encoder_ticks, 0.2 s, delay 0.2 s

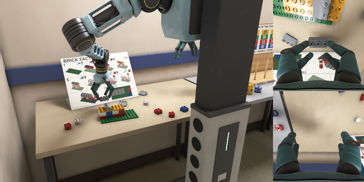R joints 42 54 -56 127 -115 100 153, 367 -186 256, 0 0 -100, 0 100 0, 112, tips 19 -66 131, 19 66 131, -19 66 131, -19 -66 131. L joints 15 65 -48 105 52 -64 -51, 386 338 89, 10 1 -100, -3 100 0, 44, tips 19 29 131, 19 -31 131, -19 -22 130, -19 23 130. Torso joints 812. Base. Camera -668 616 510, 85 -39 -35, -42 -91 -2
2527,2658,1416,3493,737,3184,3786,112,19,-66,131,19,66,131,-19,66,131,-19,-66,131,2213,2788,1501,3240,2640,1317,1464,44,19,29,131,19,-31,131,-19,-22,130,-19,23,130,812,0,0,2048

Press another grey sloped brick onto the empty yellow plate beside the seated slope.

2527,2658,1416,3493,737,3184,3786,112,19,-66,131,19,66,131,-19,66,131,-19,-66,131,2228,2897,1470,3359,2730,1340,1032,29,19,25,130,19,-23,130,-19,-23,130,-19,23,129,812,0,0,2048
